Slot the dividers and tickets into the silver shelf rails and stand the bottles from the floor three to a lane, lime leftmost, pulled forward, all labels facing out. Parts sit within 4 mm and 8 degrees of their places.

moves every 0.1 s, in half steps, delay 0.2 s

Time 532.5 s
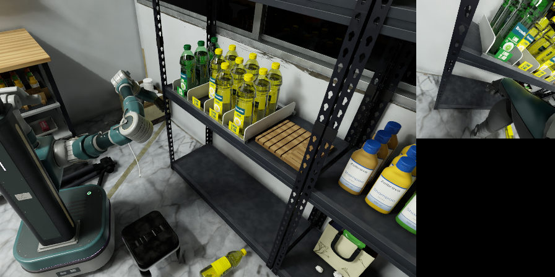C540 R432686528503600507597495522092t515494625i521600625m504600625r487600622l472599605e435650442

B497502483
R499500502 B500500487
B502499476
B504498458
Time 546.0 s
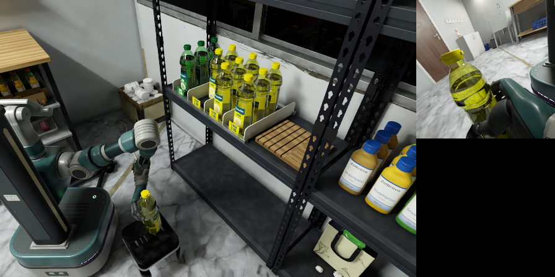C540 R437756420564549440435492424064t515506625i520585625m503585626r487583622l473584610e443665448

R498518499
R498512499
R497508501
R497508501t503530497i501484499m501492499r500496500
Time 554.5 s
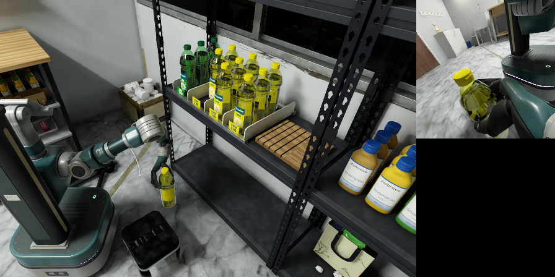C540 R452753466556558442428500431060t514510624i520585626m503584625r487581621l473580609e441665465

R476472565500438500500
R471464569501438498500t505534493m501489498
R468456571500438500500
R461446575500440500500e469470517
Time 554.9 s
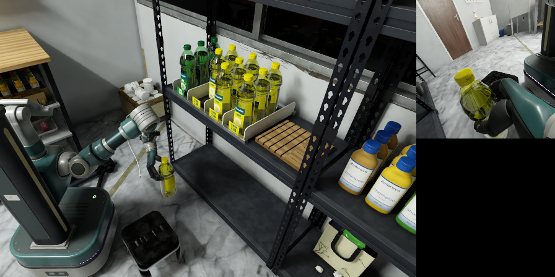C540 R449750479575559469462500407060t514509625i520585626m503584626r487581621l473580609e435660473

R457440577502440501500t505535493i500480498r500496500e471470506
R456432579503440499500e465460496
R457424577501440498500e461454487
R460414572500440500500e477462464
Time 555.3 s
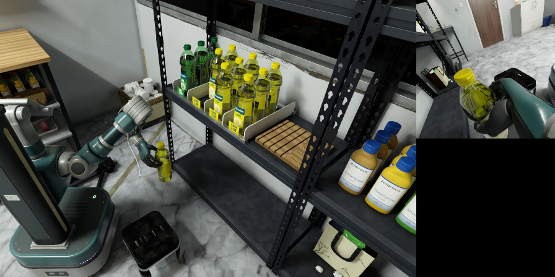C540 R440738500580559511514500401060t515509625i520585626m503584626r487581621l473580609e426651478

R466406566502442501500e507478437
R478398557503448499500
R489390547503452499500
R500380532501458498500t504536492i501479497
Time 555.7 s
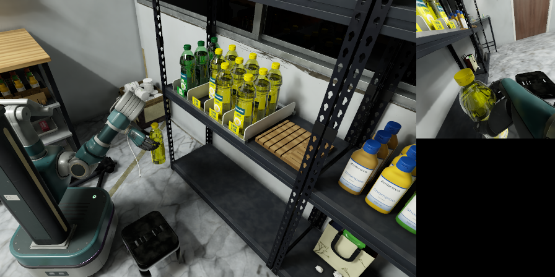C540 R432720517567559544555501416060t515509625i520585626m503584626r487580622l473580609e425644466

R509376519501464498500
R522378506501472498500
R531378495501478498500
R537382484501484498500
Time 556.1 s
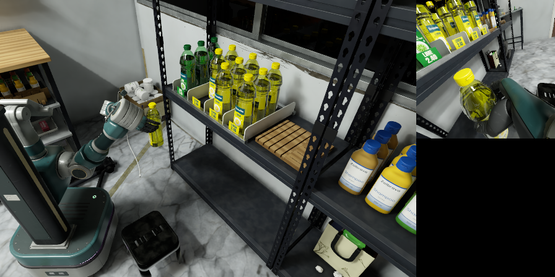C540 R432698524553559561575500434060t514509624i521584626m503584626r487581622l473580609e426642448

R542382476503488499500
R547386467t505535493i500481498
R550390462501496498500
R553394461
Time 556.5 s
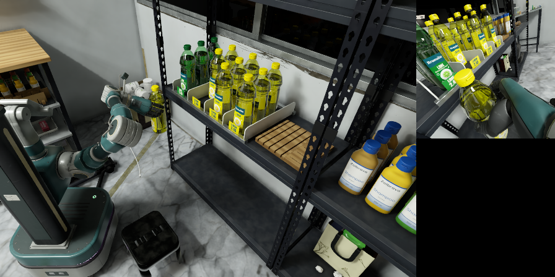C540 R440674521545559567583500444060t514509624i521584626m503584626r487581622l473580609e428646428

R554394462
R558394464
R559396467
R563396472503500499500e502500504
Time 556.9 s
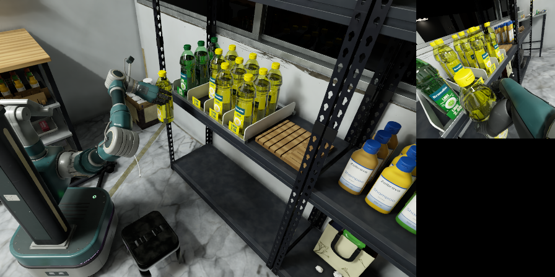C540 R452651513544559568584500445060t514509624i521584626m503584626r487581622l473580609e426649418

R569398478
R578406490501500498500e505494531
R584414503e512494551
R592442528
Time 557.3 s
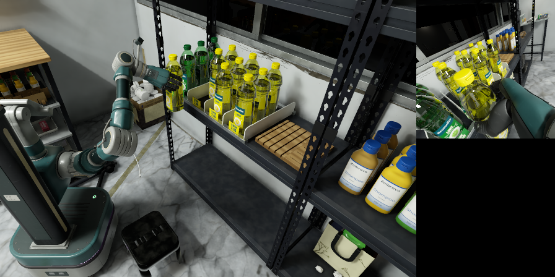C540 R469627507543559568584501446060t514509624i521584626m503584626r487581622l473580609e425647421

R595468551503500499500
R588488563
R576504561
R547530542
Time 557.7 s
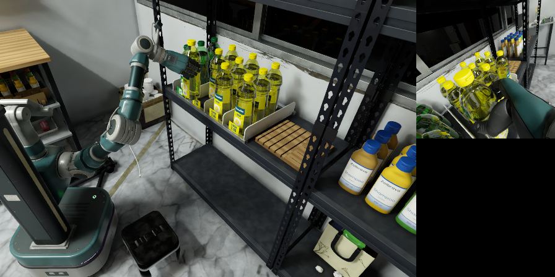C540 R489618514542560568585501447060t514510624i521585626m503584626r487581622l473580609e427644437

R521550519
R504546505
R498530499
R497516498
